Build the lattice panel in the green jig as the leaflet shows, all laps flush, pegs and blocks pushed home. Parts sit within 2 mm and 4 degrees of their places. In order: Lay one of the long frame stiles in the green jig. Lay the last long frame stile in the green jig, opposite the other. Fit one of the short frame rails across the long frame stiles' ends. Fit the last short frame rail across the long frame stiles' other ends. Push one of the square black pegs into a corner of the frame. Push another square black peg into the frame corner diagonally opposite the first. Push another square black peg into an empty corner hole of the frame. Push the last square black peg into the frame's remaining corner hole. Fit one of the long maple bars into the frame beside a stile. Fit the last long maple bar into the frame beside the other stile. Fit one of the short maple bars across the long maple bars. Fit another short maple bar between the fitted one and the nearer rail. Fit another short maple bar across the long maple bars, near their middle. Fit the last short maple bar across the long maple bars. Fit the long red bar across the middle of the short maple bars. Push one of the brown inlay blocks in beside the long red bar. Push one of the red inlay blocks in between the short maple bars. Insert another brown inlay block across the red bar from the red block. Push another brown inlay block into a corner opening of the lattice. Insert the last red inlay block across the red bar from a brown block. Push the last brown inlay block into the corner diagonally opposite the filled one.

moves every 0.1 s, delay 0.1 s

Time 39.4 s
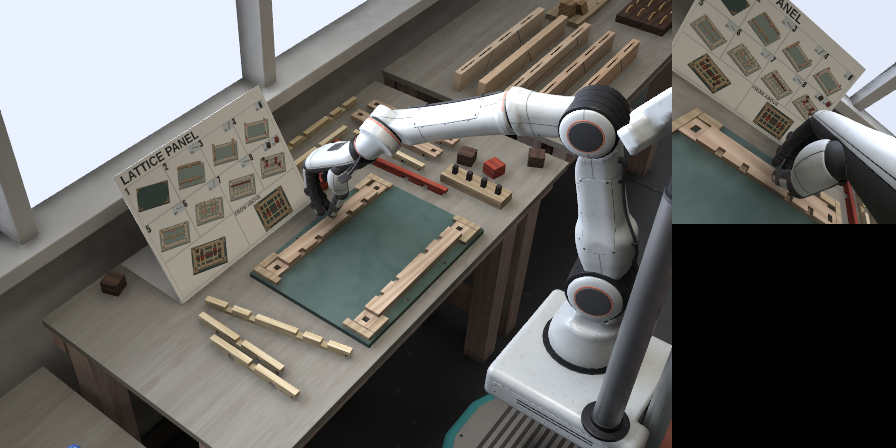C542 R493817613500600500422500563004t522553677i534579678m509578678r486557594l469556585e608715551

Rt500485500i500515500m500515500
hold
hold
hold
hold
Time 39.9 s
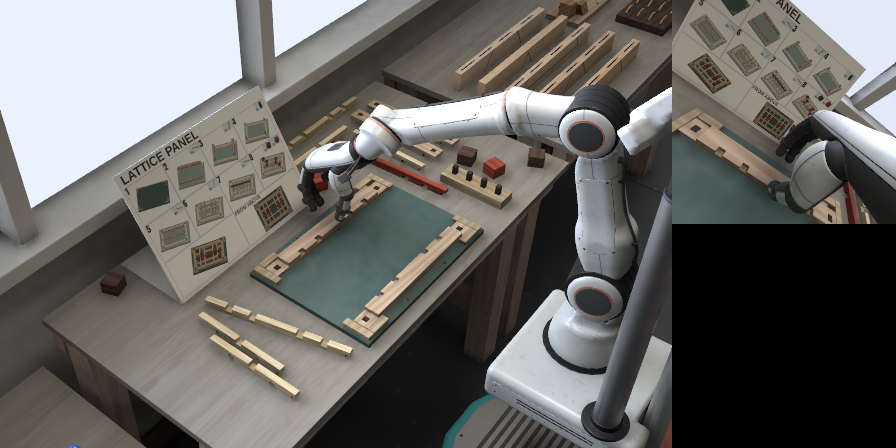C542 R493817613500600500422500563045t522533677i534600678m509600678r486557594l469556585e608715551

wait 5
R503504499
R504508497500501500500
R503514496
R502516496501501501500
R502514498
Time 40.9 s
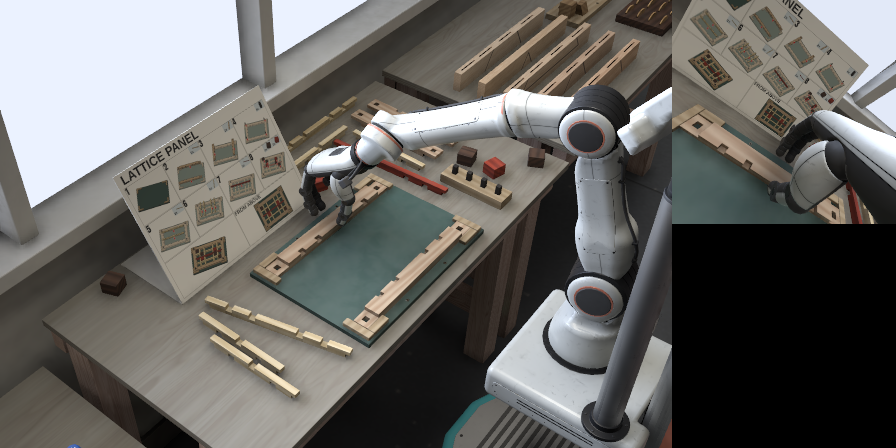C542 R494821612500600500423500563046t521533677i534600678m509600678r486557594l469556585e607715551

R502510499
hold
R501501500
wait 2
Rt500506500i500495500m500495500
hold
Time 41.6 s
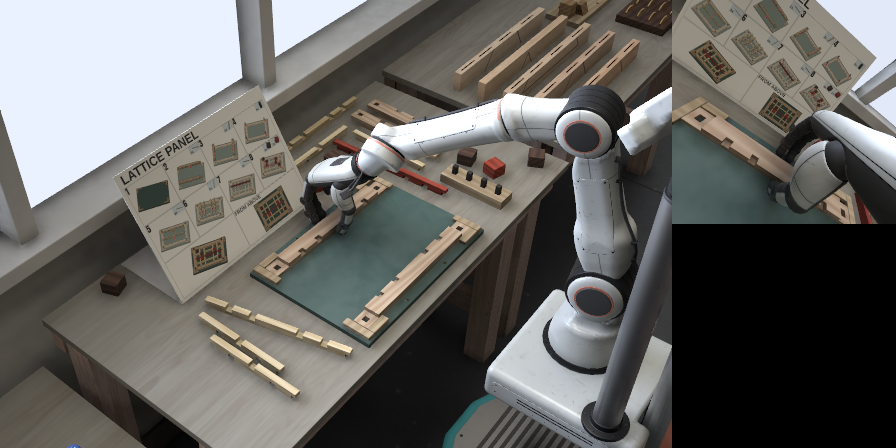C542 R494826612499600500423499564046t521533677i534600678m509600678r486557594l469556585e606716552

Rt500506500i500495500m500495500
Rt500505500i500495500m500495500
Rt500499500i500495500m500495500
Rt500501500i500499500m500499500
Rt500507498i499498499m500498499r500500498l501500498
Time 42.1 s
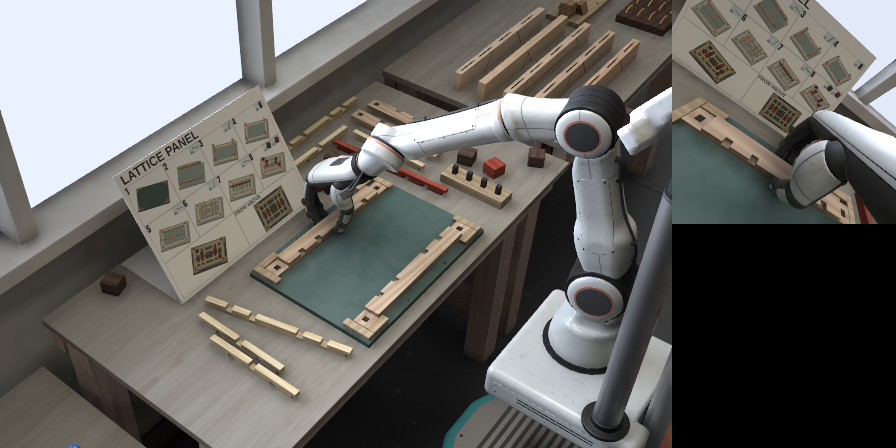C542 R494826612499600500423499564033t522538677i534593678m509593678r486557594l469556585e606716552

Rt501514497i499497499m500497498r500500496l501500496
Rt501517495i499494498m500494497r500500496
Rt501515496r500500496l501501496
Ri499492498m500492498r500500496l501501496
Rt501514497r500501496
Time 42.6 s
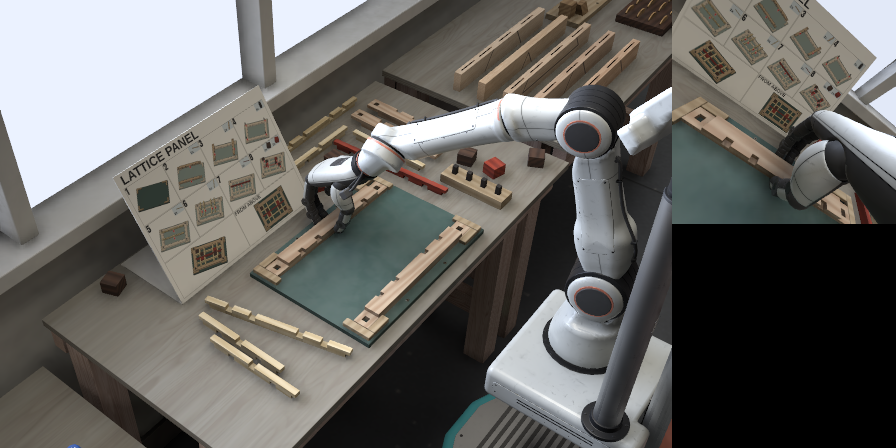C542 R494826612500600500423499564031t522541676i534593678m509593678r486557590l470556581e606716552

Rr500501496l500501497
Rr500501496l500501497
hold
R501498500r500501496l500501497
R501496500
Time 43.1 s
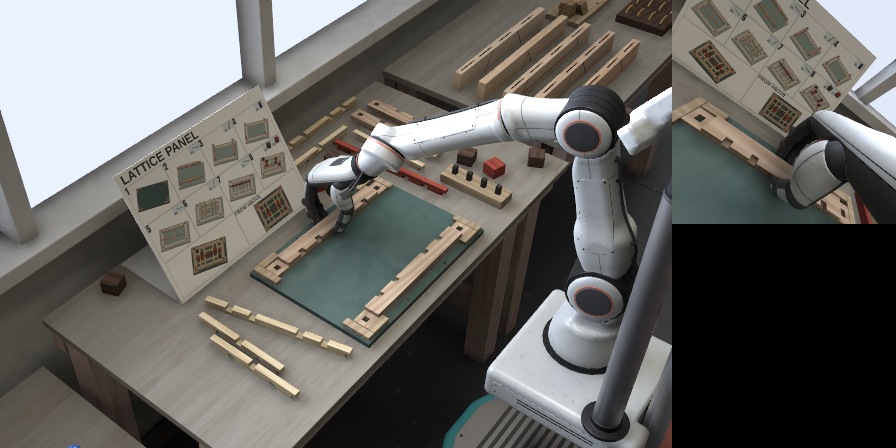C542 R494826612499600500423499564031t522540676i533593678m509593678r486558583l470558575e606716552

R500495501
R499497503500498500500r499502498l500501498
R498500503
R499502501
hold
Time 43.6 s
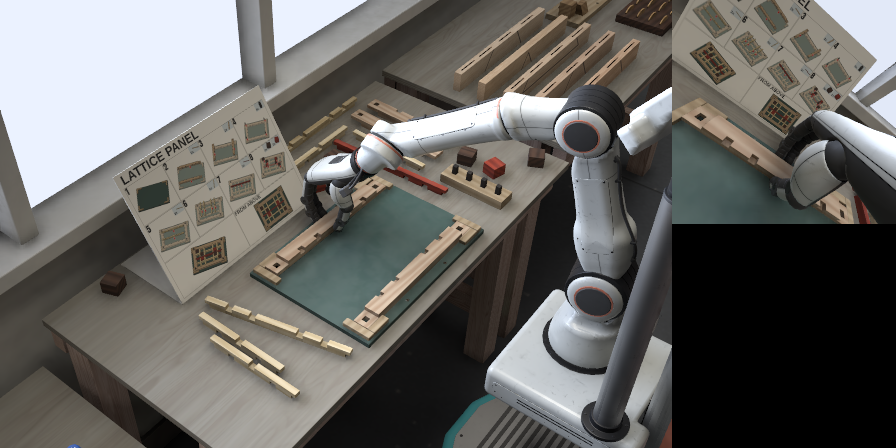C542 R493825613500600500422500562031t522540676i533593678m509593678r486560580l469560572e605716552

R501500500
R501499500
hold
hold
R501497500
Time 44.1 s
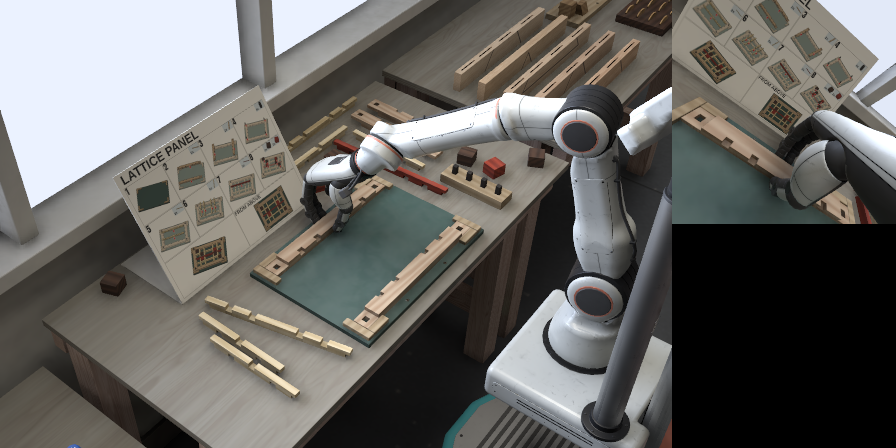C542 R493826613500600500422499562031t522540677i533592678m509592678r486560579l469560572e605716552

R501496500
R501496500
R501498500499499500500
R500500500
R501502500
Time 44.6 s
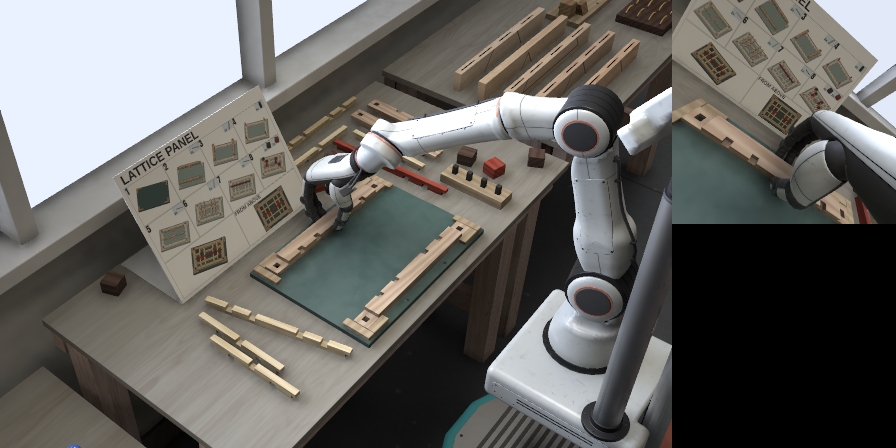C542 R493825613500600500421500562031t522540677i533593678m509592678r486560579l469560572e605716552

hold
R501500500
hold
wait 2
Rt500508498i500497499m500496498r500501500
Rt501500500i500499500m500499500r500500499
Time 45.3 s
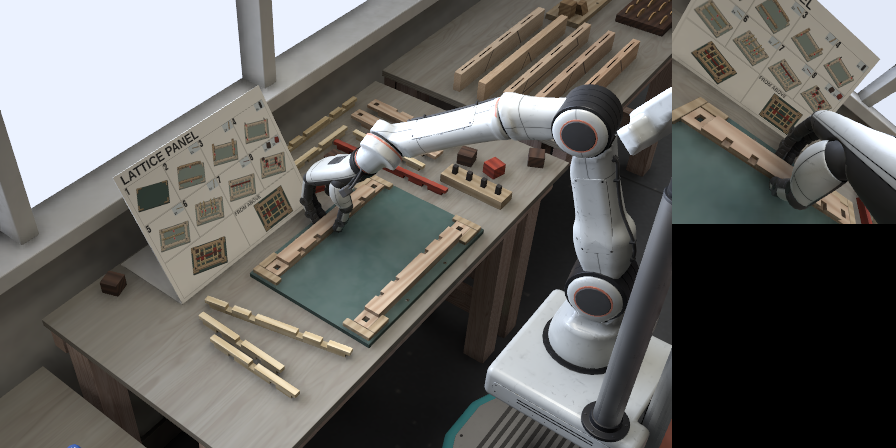C542 R493826613500600500421500562031t522540677i533593678m509592678r486560579l469560572e605716553

Rt500499500i500501500m500501500r500499500
Rt500499500i500502500m500502500r500499500
Rt500498500i500503500m500503500
Rt500498500i500503500m500503500r500501500
Rt500494500i500505500m500506500r500499503l501498505
Rt500496500r500498508l500498504
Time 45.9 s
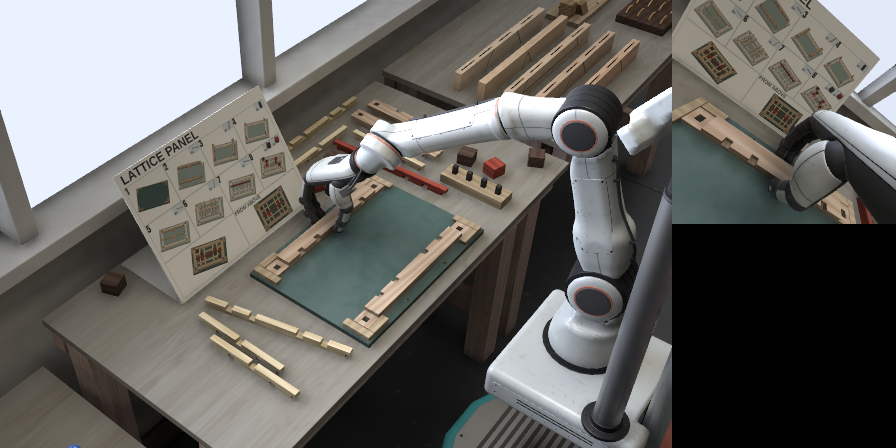C542 R493826613500600500421500562039t522537677i534596678m509596678r486559579l469560572e605716553

Rr500498506l501497508
Rr500499504l500499505
Rr500500503l500500505
Rl500500502
Rr500500503l501500502
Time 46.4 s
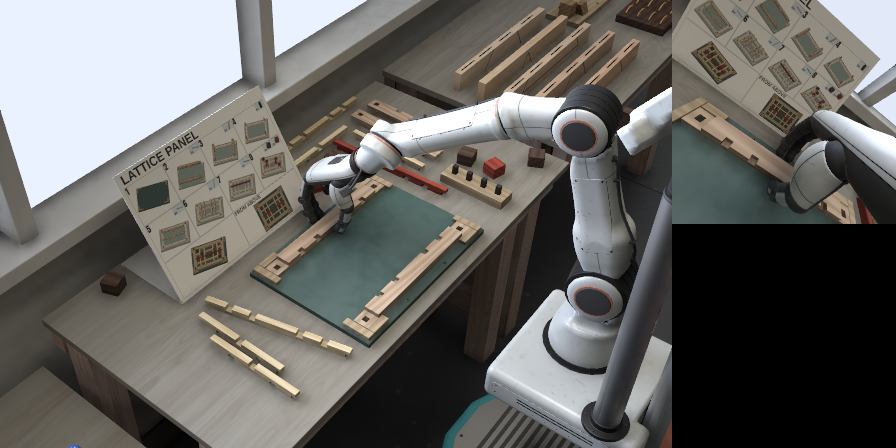C542 R493826613500600500421500562046t522533677i534600678m509601678r486557588l469557581e605716553

Rr500500503l501500502
Rr500500503l501500502
R501496500r500500503
R501491500r500500503l500499501
R502482501
R502474502500501500500
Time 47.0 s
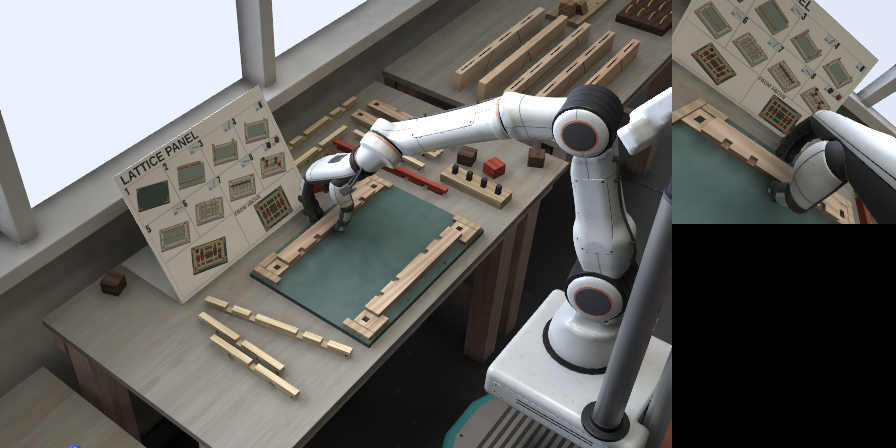C542 R493824613500600500421500562046t522533677i534600678m509601678r486557593l470556584e606716552

R505471508500505500500
R510475518501510500500
R514482527500514500500l501500500
R516490533500517500500
R518496535500518500500
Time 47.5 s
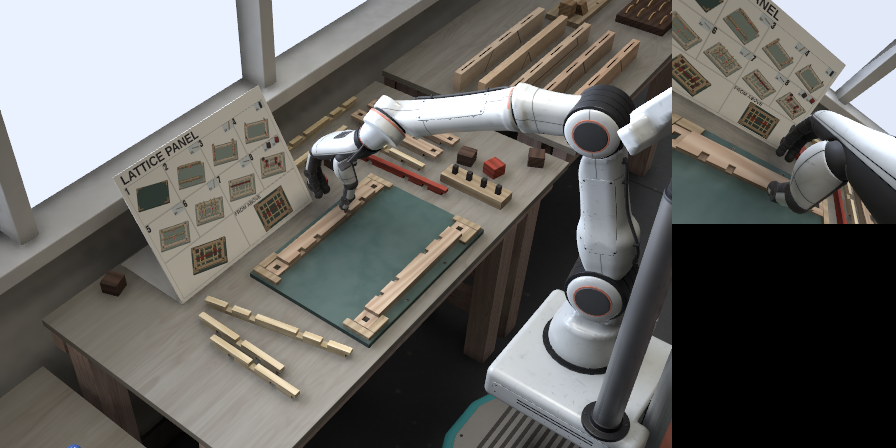C542 R497812620499600500430499572046t522533677i534600678m509601678r486557594l469556584e610715551

R519498537501519499500
R518499536501519499500
R518500537501520499500
R518500536501519499500
R518500536501519499500
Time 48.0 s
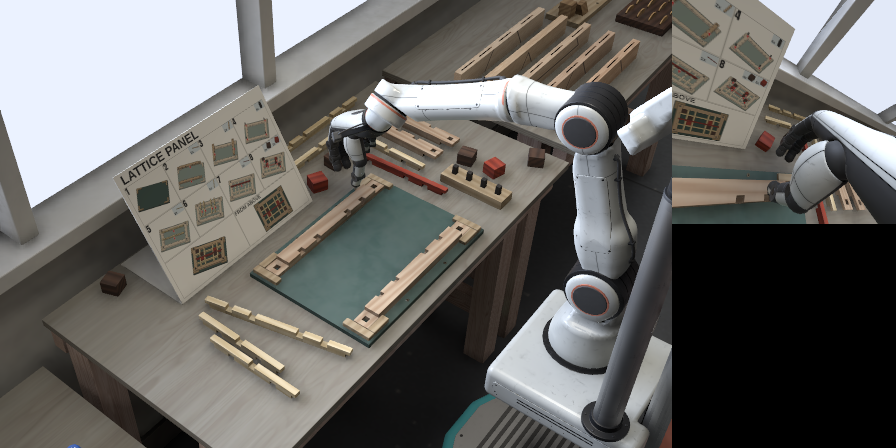C542 R506811639499600499460500591046t522533677i534600678m509601678r486557594l470556584e606716555

R518500536501519499500
R518500535501519499500
R518500536501519500500
R518500536501519500500
R519500536501519499500
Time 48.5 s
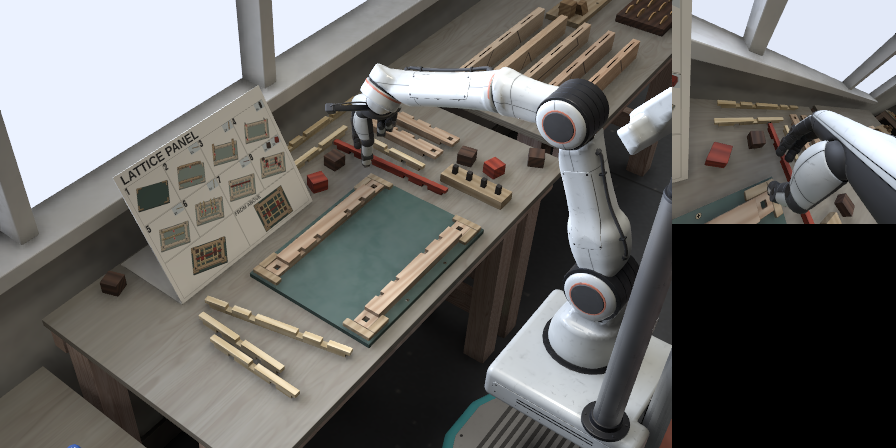C542 R515811659499600499494500600046t522533677i534600678m509601678r486557594l470556584e600719562

R519500536501519499500
R518500536501519499500
R518500536501519499500
R518501536501519499500
R518501537501519499500
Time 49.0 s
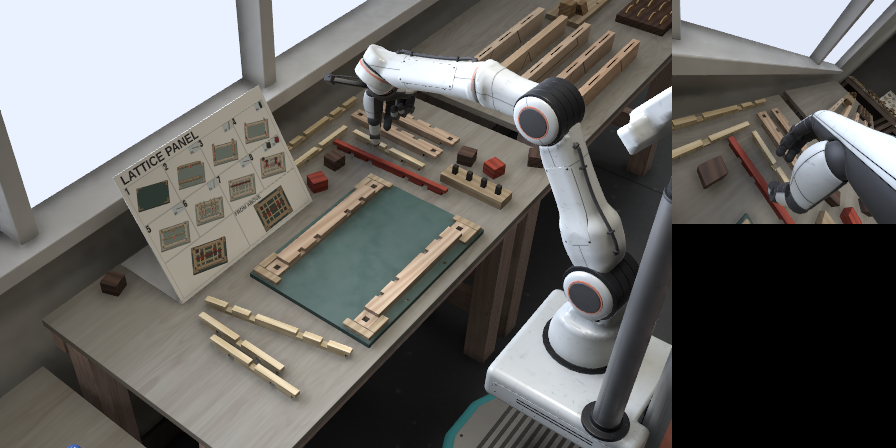C542 R525811678499600500529500596046t522533677i534600678m509601678r486557594l470556584e593726574

R518502535501518499500
R518505534501518499500
R516510531501516499500
R512515524500513500500
R508516515500508500500
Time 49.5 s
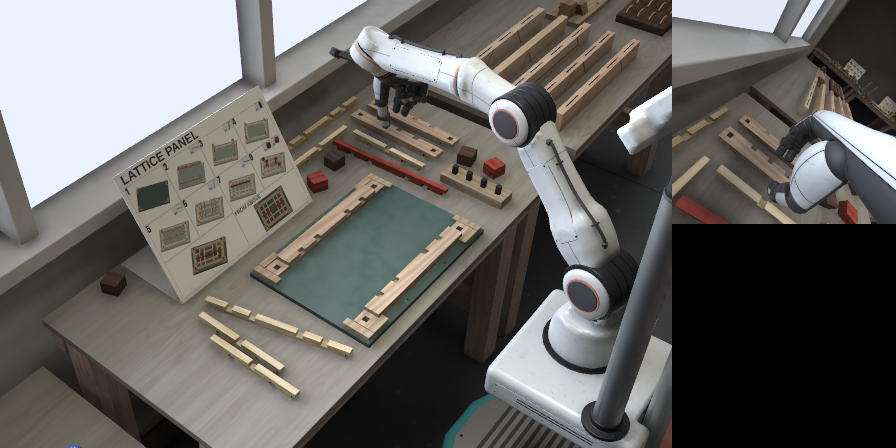C542 R534813697500600500559500580046t522533677i534600678m509601678r486557594l470556584e586738589

R504513507501503499500
R502508502
R500503500501501500500
hold
hold
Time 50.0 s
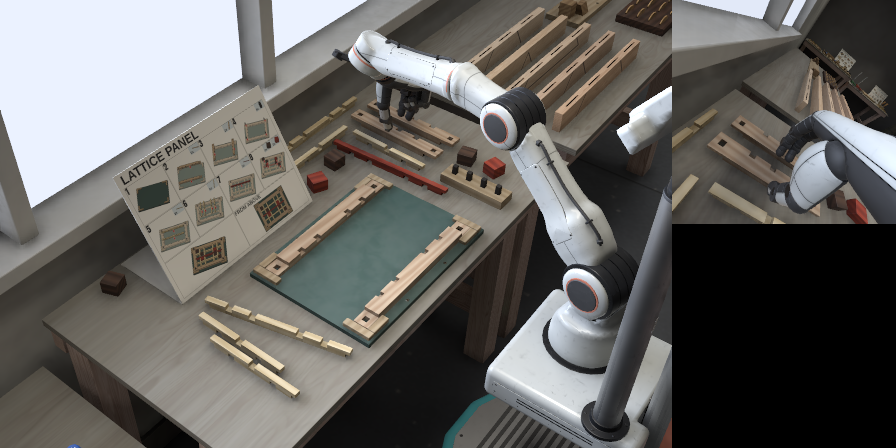C542 R536819701501600501566499575046t522533677i534600678m509601678r486557594l470556584e583743593

hold
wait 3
R500504499
R500510498499499500500
R500517498
R500519499
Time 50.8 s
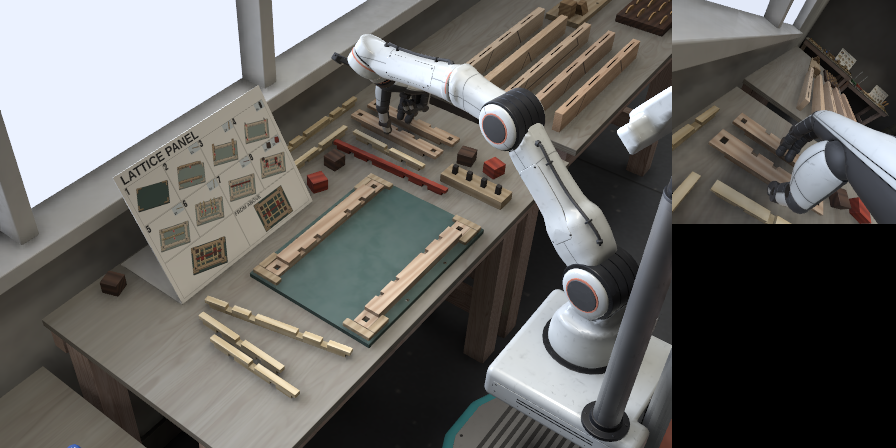C542 R535822701501600500565500576046t522533677i534600678m509601678r486557594l470556584e583744593

R500516499
R500510499
R501505499
R501502499
hold
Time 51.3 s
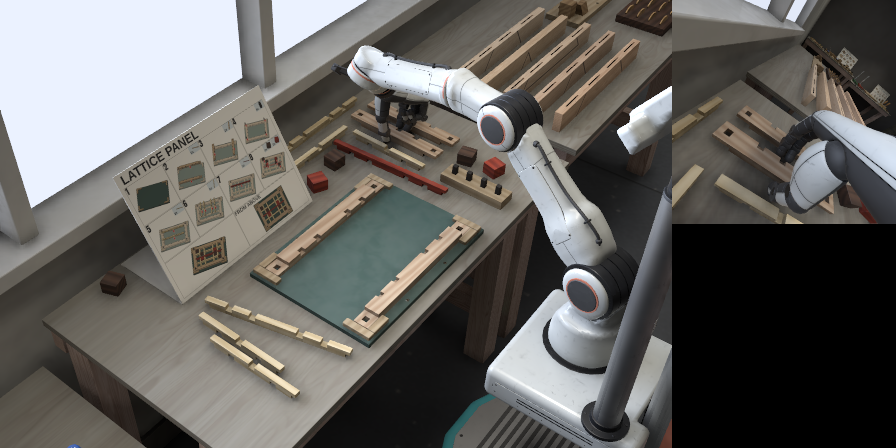C542 R535828701501600500565499576045t522533677i534600678m509599678r486557594l470556584e582745594

hold
Rt500503500i500497500m500498500
Rt500505500i500495500m500496500
Rt500505500i500495500
Rt499505500i500495500m500496501
Rt499504500i500495500m500496500
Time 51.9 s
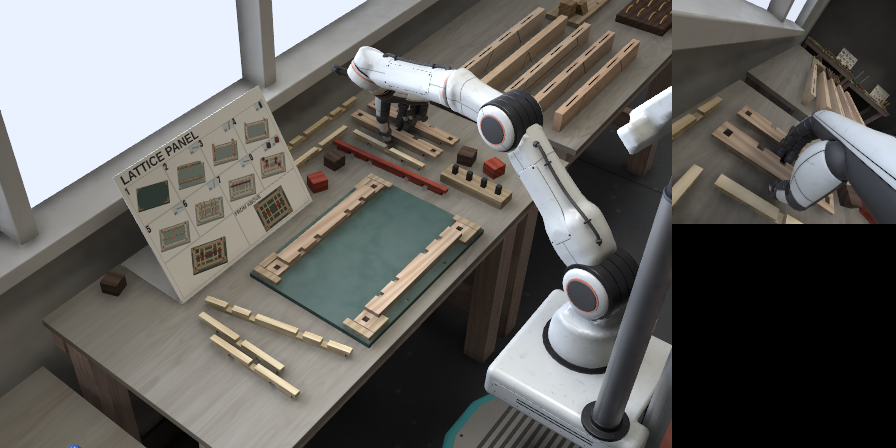C542 R535829701501600500565499576037t522538677i534595678m509596678r486557594l470556584e582745594

Rt500504500i500498500m500495500
Rt500499500i500501500m500494500
Rt500506498i499497499m500498499r500500499
Rt501514496i499492498m499495497r500500496l500500497
Rt502524494i499488497m499492496l501500496
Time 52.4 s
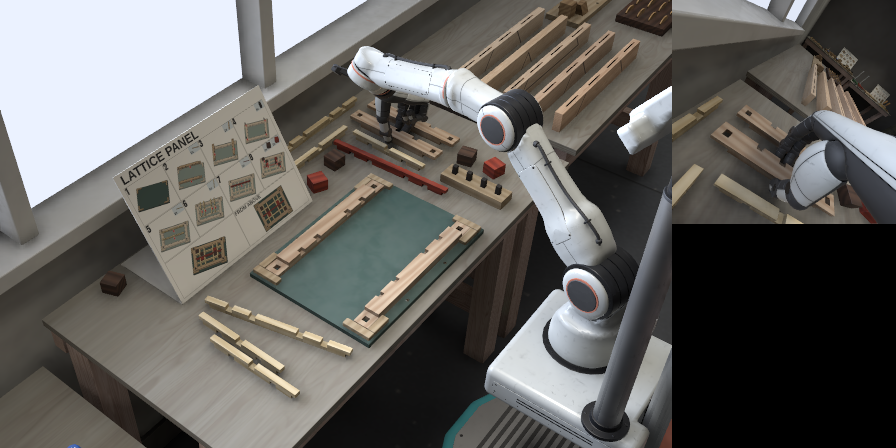C542 R535829701501600500565499576033t521539677i533593678m509592678r486557594l470556584e582745594

Rt502524493m499491496r500500496
Rt502523494r500500496l501501496
Rt502522494i498489497r500500496
Rr500500496l501501497
Rr499501496l500501497
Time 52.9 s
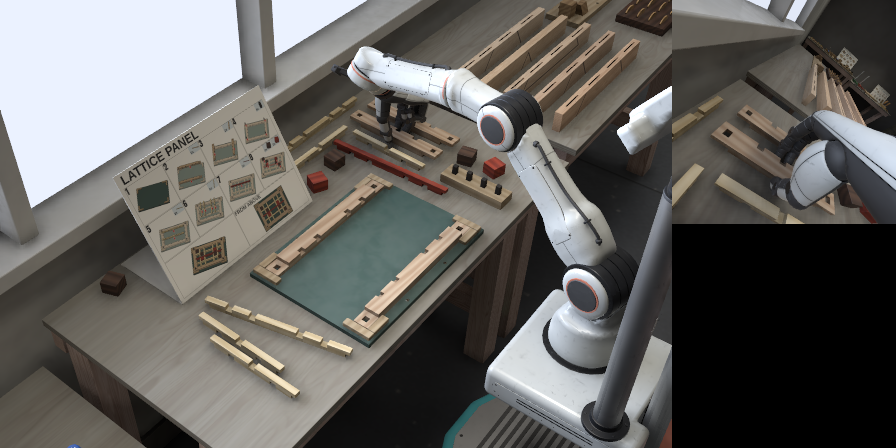C542 R535829701501600500565499576030t521541676i534592678m509592677r487557587l470557578e582745594

R501498499
R501494500r499501496l500501497
R501488500
R500476498r500501497l500501497
R500467493
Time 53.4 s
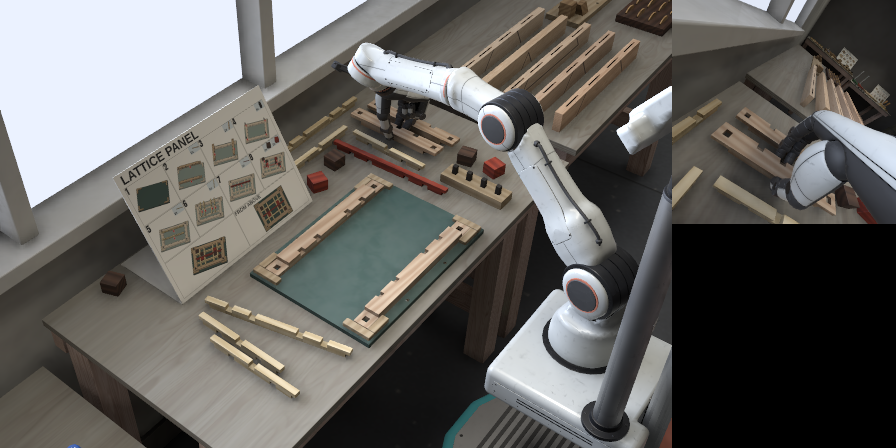C542 R535826701501600500565500576031t521541676i533592678m509593677r486558582l470558574e583744594

R498465480r500502499
R497471466
R495481455r499502499
R495489449
R495495447
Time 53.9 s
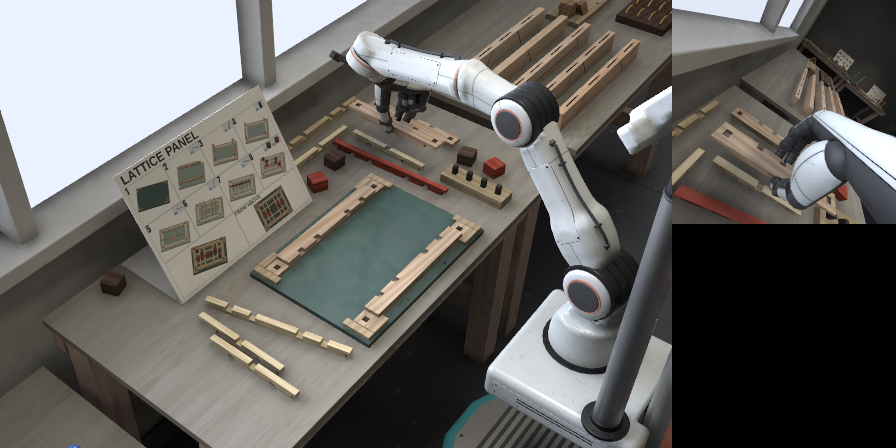C542 R534812685500600501565499576030t521541676i533592678m509593677r486560580l469559572e586734584

R495498446499499500500
R495500446
R495500446
R496500448
R495500447
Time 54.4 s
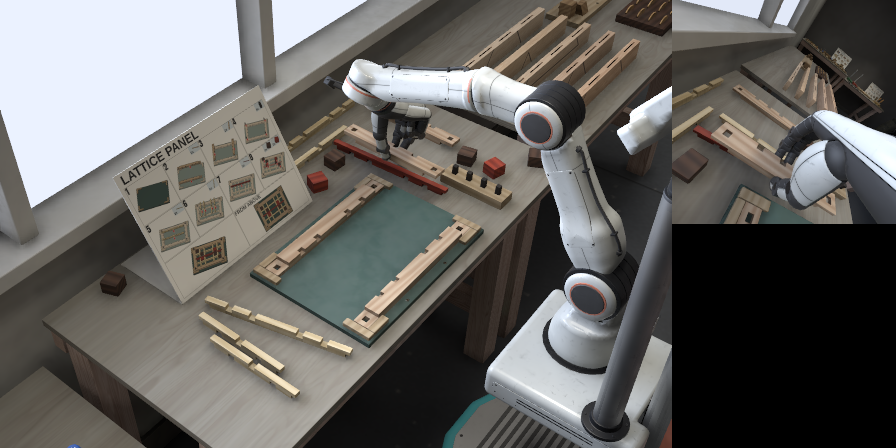C542 R531811657500600501565499576030t521541676i533592678m509593677r485560580l469559572e593723567

R494499447
R492499448498499499500
R490500447
R488500448
R485500449
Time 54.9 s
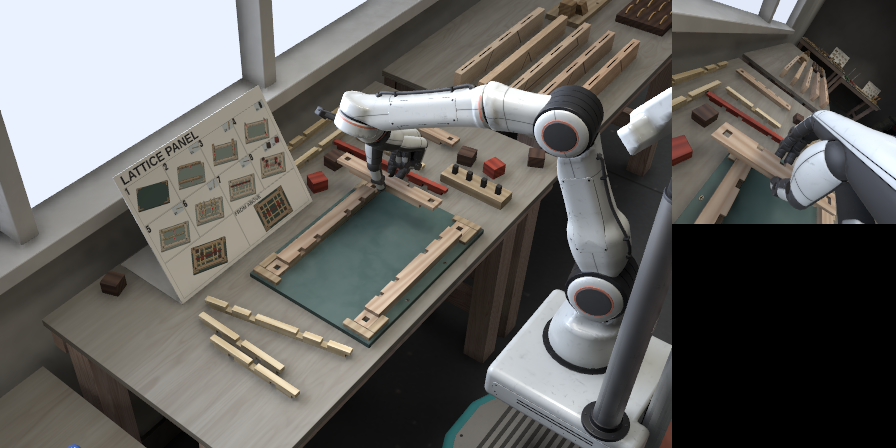C542 R526811628501600501564499577030t521541676i533592678m509593677r485560580l469559572e598719556

R483500450
R480500451498499500500
R477500452
R474500453
R473501455
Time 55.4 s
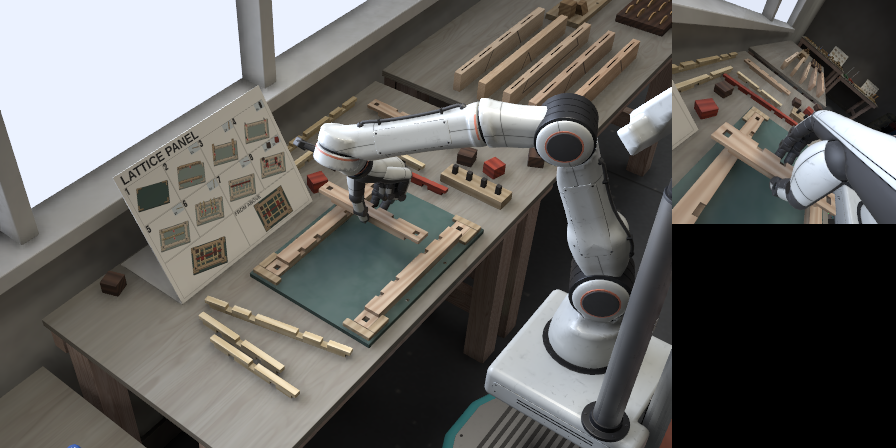C542 R516811602501600501564499577030t521541676i533592678m509593677r485560580l469559572e596718549

R472500456499499501500
R471500457
R470500455
R471501456
R472503458
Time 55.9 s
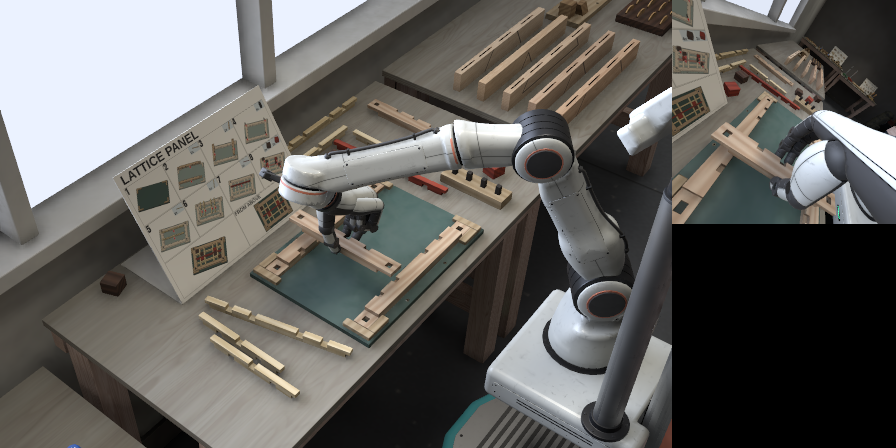C542 R500811578501600501563499578030t521541676i533592678m509593677r485560580l469559572e585723544

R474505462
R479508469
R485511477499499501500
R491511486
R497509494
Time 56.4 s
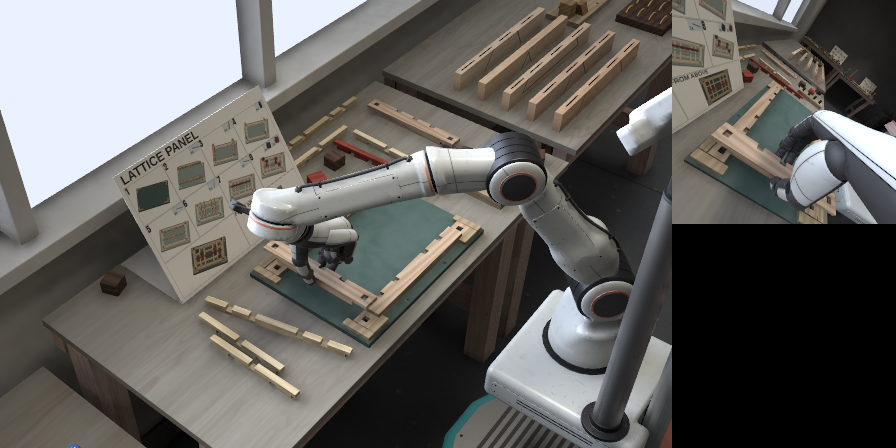C542 R488815561501600501563499578030t521541676i533592678m509593677r485560580l469559572e573730538

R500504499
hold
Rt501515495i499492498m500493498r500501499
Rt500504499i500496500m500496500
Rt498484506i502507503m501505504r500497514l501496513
